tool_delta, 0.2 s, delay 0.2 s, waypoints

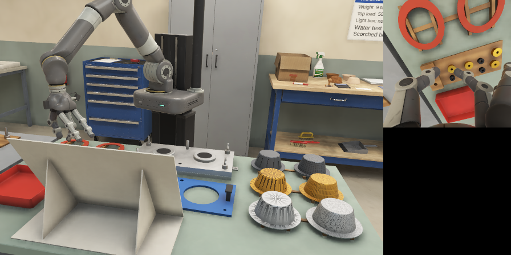R -495 444 1163, 5 100 -2, 87 -5 -50, 32, tips 0 -29 176, 30 125 157, 0 26 178, -30 125 157. Base. Camera 549, 1 32 95, 100 -4 0

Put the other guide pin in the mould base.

R456444503501499500499t500500500i500500500m500500500r500500500
